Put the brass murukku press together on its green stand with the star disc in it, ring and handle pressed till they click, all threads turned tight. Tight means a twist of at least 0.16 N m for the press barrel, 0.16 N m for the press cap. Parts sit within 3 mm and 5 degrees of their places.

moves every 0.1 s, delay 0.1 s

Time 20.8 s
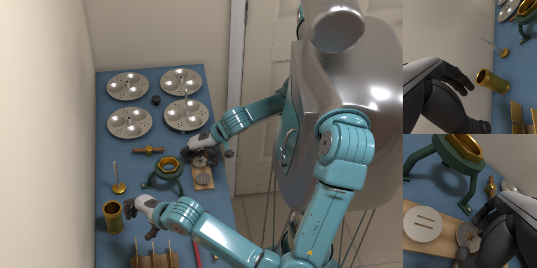C546 R497843548500600499403500526024t516519607i516574608m506543575e576804590 L459808466466594502560523423056t515489624i521418625m504417625e550786415

Ri500497498m500500497
Rt500504500m500500497
R500496500i500497500m500500497
R500488500m500500497
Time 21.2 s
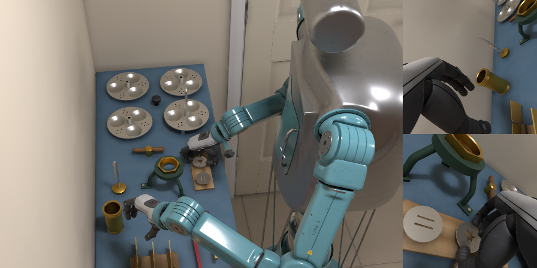C546 R497843548500600500403500526024t516520606i516574607m506543572e576804590 L459808466466594502560523423056t515489624i521418625m504417625e550786415

R498476499m500500497e488499503
R496464496t501503499i501496499m500500497e477498504
R489459492e470498494
R481459484m500500497e465498479
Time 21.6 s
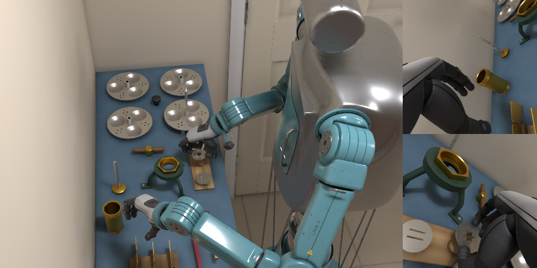C546 R496832547500600499403500526024t516520607i517574608m506543568e572804591 L459808466466594502560523423056t515489624i521418625m504417625e550786415

R472464477
R466473472501500499500
R463484470t500504499i500496499m500501498
R465495471e467488474
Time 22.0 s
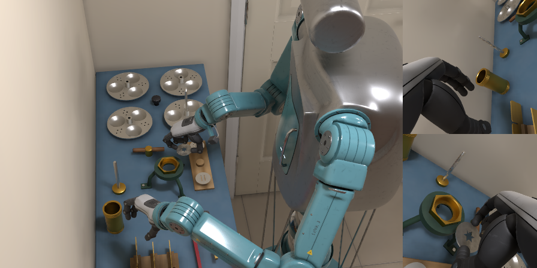C546 R484818538501600500403501526024t517520607i517574608m506543566e556802580 L459808466466594502560523423056t515489624i521418625m504417625e550786415

R473504478e474489489
R485512488e486494501
R495513496e497499505
hold
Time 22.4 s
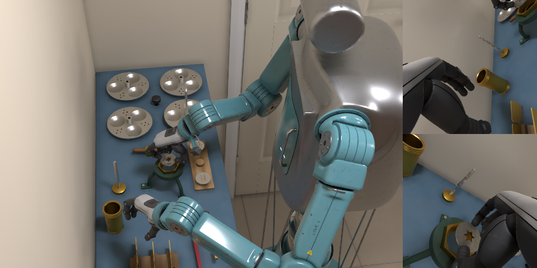C546 R474821530501600501403501526024t517520607i516574608m506544564e544798574 L459808466466594502560523423056t515489624i521418625m504417625e550786415

hold
R500500500
hold
R500501500
R500504500
